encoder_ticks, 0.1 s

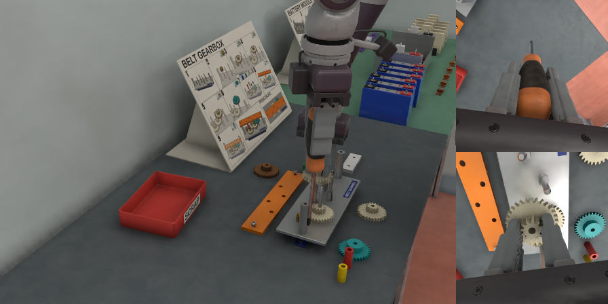R joints -38 46 19 89 0 25 -54, 393 74 974, 1 0 -100, -100 -5 -1, 26. L joints 32 -7 34 105 0 48 -1, 322 356 1181, 0 -1 -100, -53 85 0, 30. Torso joints 857. Base. Camera 127 1055 1541, 38 -79 -47, -90 -45 2
1613,2567,2269,3063,2047,2335,1429,26,2418,1974,2438,3238,2050,2591,2040,30,857,0,0,2048

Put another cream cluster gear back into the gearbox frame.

1615,2576,2272,3058,2048,2328,1427,0,2417,1974,2438,3238,2050,2592,2040,21,858,0,0,2048
